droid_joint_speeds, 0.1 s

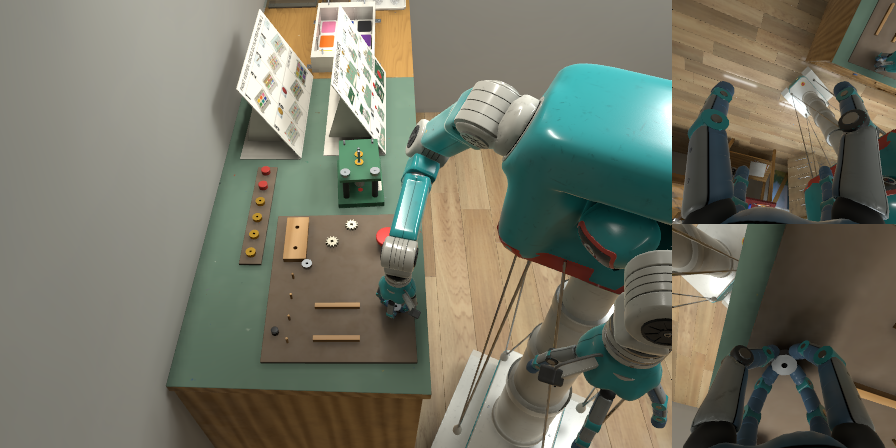R joints -32 31 -8 122 23 -84 98, 150 -381 23, -1 -1 -100, 9 -100 1, 20, tips 0 -16 123, 17 0 123, 0 17 123, -17 0 123. L joints 106 25 -65 79 -74 102 -11, 418 -7 507, 0 0 -100, 0 -100 0, 126, tips 0 73 123, 73 0 123, 0 -73 123, -73 0 123. Torso joints 663. Base. Camera 782 -120 1165, -53 -35 -77, -48 87 -6

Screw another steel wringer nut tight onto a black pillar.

[-0.03, 0.02, 0.04, 0.14, 0.03, -0.10, 0.03, 0.96, 0.000, 0.000, 0.000, 0.000, 0.000, 0.000, 0.000, 0.000, 0.000, 0.000, 0.000, 0.000, 0.00, 0.00, 0.00, 0.00, 0.00, 0.00, 0.00, 0.00, 0.000, 0.000, 0.000, 0.000, 0.000, 0.000, 0.000, 0.000, 0.000, 0.000, 0.000, 0.000, 0.000, 0.000, 0.000, 0.00]
